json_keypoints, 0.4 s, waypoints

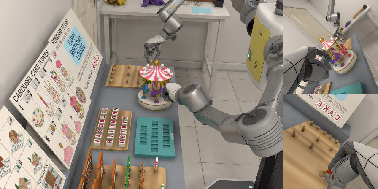R 538 -397 956, 0 2 -100, 100 0 0, 6, tips 16 35 134, 17 66 136, 7 47 80, -11 44 72. L 472 116 1009, 30 -34 -89, -28 86 -42, 0, tips 27 -85 102, 31 -119 131, 5 -44 70, -10 -41 63. Base. Camera 560 1314 1768, 1 -86 -51, -100 -3 3
{"right": {"points": [538.4, -400.0, 1076.0, 525.6, -397.4, 956.0, 551.3, -397.4, 956.0], "thumb": [15.9, 34.7, 134.3], "index": [16.6, 66.4, 135.7], "middle": [6.6, 46.7, 80.1], "ring": [-10.9, 43.6, 71.8]}, "left": {"points": [436.8, 157.0, 1116.6, 469.6, 124.9, 1005.2, 475.2, 107.7, 1013.6], "thumb": [27.2, -85.2, 102.2], "index": [30.8, -118.5, 130.7], "middle": [5.3, -43.6, 70.3], "ring": [-10.5, -40.9, 63.3]}, "base": [0.0, 0.0, 0.000]}

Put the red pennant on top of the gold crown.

{"right": {"points": [538.6, -400.9, 1077.0, 528.7, -398.3, 957.1, 548.7, -398.3, 957.1], "thumb": [16.9, 39.7, 134.3], "index": [17.7, 58.9, 135.9], "middle": [6.3, 47.4, 80.3], "ring": [-10.9, 43.5, 71.0]}, "left": {"points": [436.7, 157.0, 1116.6, 469.4, 124.9, 1005.2, 475.1, 107.7, 1013.7], "thumb": [27.3, -85.0, 102.5], "index": [30.9, -118.3, 131.0], "middle": [5.5, -43.5, 69.8], "ring": [-10.5, -41.0, 63.3]}, "base": [-0.1, 0.1, 0.000]}
